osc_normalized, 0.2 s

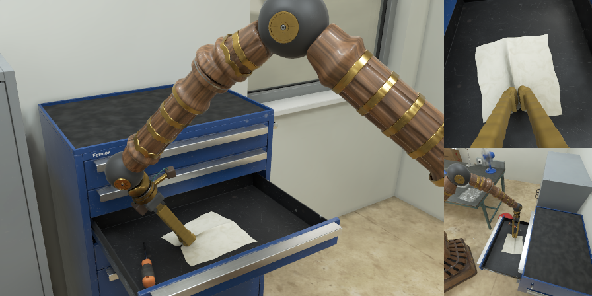R 862 -310 700, -34 -43 -84, -78 63 -1, 1. Camera 508 754 1472, 21 -89 -40, -97 -23 1

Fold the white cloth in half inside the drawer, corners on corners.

[-0.020, -0.022, 0.030, 0.177, -0.154, -0.009, 0.93]
